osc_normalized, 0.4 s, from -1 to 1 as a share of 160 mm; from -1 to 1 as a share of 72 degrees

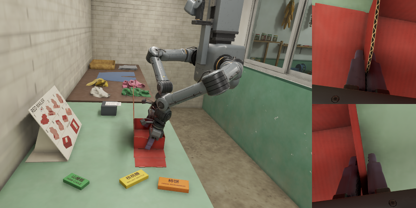R 449 15 42, 41 -16 -90, -17 -98 10, 16. L 492 256 19, 33 -6 -94, -19 -98 0, 7. Base. Camera 777 1308 643, -27 -91 -32, -96 26 7

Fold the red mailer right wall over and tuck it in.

[0.000, -0.002, -0.089, -0.005, 0.001, 0.000, 0.71, 0.000, 0.000, 0.000, 0.000, 0.000, 0.000, 1.00, 0.000, 0.000, 0.000]
